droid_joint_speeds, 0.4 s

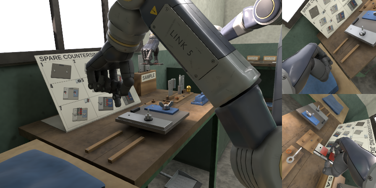R joints 43 76 -49 42 86 -103 -84, 570 -353 181, 0 -2 -100, 16 99 -2, 19, tips 17 23 107, 17 69 108, 6 45 63, -10 42 56, -22 42 51. L joints 59 39 -43 114 51 -101 -13, 444 259 172, 0 0 -100, -88 47 0, 0, tips 21 -44 80, 17 -48 125, 6 -43 74, -10 -40 67, -22 -39 60. Torso joints 592. Base. Camera 235 624 296, 37 -89 -25, -93 -38 -4

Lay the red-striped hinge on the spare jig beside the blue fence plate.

[0.08, 0.16, 0.04, 0.55, 0.25, -0.16, 0.63, 0.96, 0.000, 0.000, 0.000, 0.000, 0.000, 0.000, 0.000, 0.000, 0.000, 0.000, 0.000, 0.000, 0.000, 0.000, 0.000, 0.00, 0.00, 0.00, 0.00, 0.00, 0.00, 0.00, 1.00, 0.000, 0.000, 0.000, 0.000, 0.000, 0.000, 0.000, 0.000, 0.000, 0.000, 0.000, 0.000, 0.000, 0.000, 0.000, -0.001, 0.000, 0.000, 0.000]
